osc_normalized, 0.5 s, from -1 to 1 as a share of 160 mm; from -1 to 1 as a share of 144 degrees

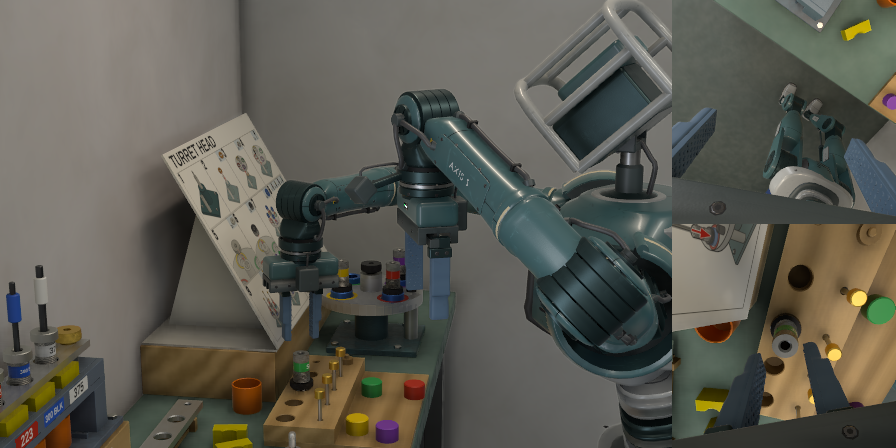R 516 -48 1110, 2 0 -100, -87 -49 -2, 34. L 279 320 1293, -1 0 -100, 34 -94 0, 110. Base. Camera 152 1551 1670, 18 -96 -23, -98 -18 -1

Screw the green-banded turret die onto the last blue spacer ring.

[-0.005, 0.012, -0.235, 0.000, 0.000, 0.008, 0.39, 0.000, 0.000, 0.000, 0.000, 0.000, 0.000, -1.00, 0.000, 0.000, 0.000]
